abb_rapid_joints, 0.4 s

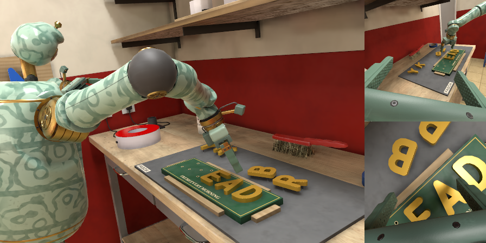R joints -14 112 10 119 -124 77 65, 446 -459 91, 28 -26 -92, -68 -73 0, 107. L joints 21 46 24 143 -90 74 -55, 359 187 309, 39 -92 -7, -86 -34 -37, 110. Torso joints 304. Base. Camera -197 -998 420, 63 74 -23, 73 -67 -12
T_ROB_R: MoveAbsJ [-13.6,111.9,9.8,119.4,-123.9,76.5,64.7], vmax, fine, tool0;
T_ROB_R: g_MoveTo 106.6;
T_ROB_L: MoveAbsJ [20.9,46.1,23.9,142.7,-89.9,73.5,-55.2], vmax, fine, tool0;
T_ROB_L: g_MoveTo 110.0;
Set_torso [303.6];
Set_base [0.0,0.0,0.0];

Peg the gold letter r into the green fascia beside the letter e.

T_ROB_R: MoveAbsJ [-2.3,102.1,1.1,105.0,-110.0,67.6,11.3], vmax, fine, tool0;
T_ROB_L: MoveAbsJ [20.7,46.0,23.8,142.6,-90.0,73.5,-55.3], vmax, fine, tool0;
Set_torso [304.5];
Set_base [0.0,0.2,0.0];
